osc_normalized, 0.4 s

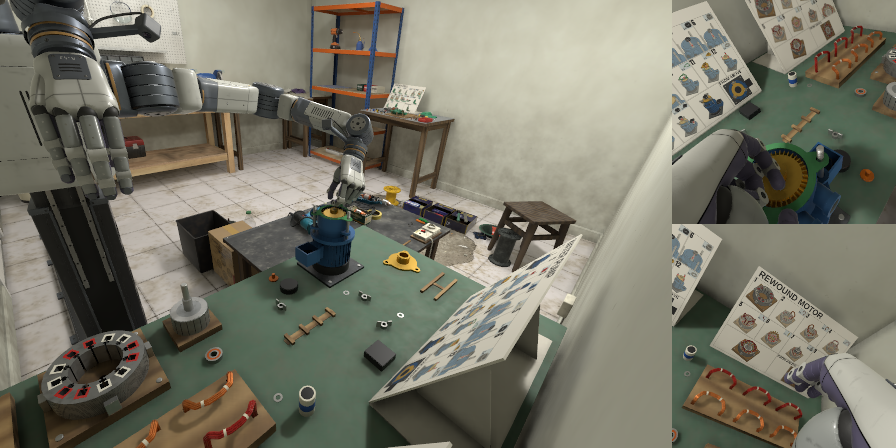R 440 115 387, 0 0 -100, 100 0 0, 96, tips 15 -12 123, 21 106 124, 4 106 125, -13 107 122, -28 104 102. L 305 571 186, -19 -40 -90, -93 36 4, 9, tips 18 -30 107, 18 -64 108, 7 -44 69, -10 -42 61, -22 -39 55. Base. Camera 920 115 537, -69 54 -48, 59 81 6

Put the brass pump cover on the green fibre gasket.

[0.000, 0.000, 0.000, 0.000, 0.000, 0.000, -1.00, 0.000, 0.000, 0.000, 0.000, 0.000, 0.000, 0.000, 0.000, 0.000, 0.000, 0.000, 0.000, 0.000, 0.000, 0.000, 0.001, 0.002, 0.144, 0.000, 0.000, 0.000, 0.82, 0.000, 0.000, 0.000, -0.006, 0.003, 0.000, 0.000, 0.007, 0.016, 0.001, 0.012, 0.028, 0.003, 0.005, 0.020, 0.000, 0.000, 0.000]
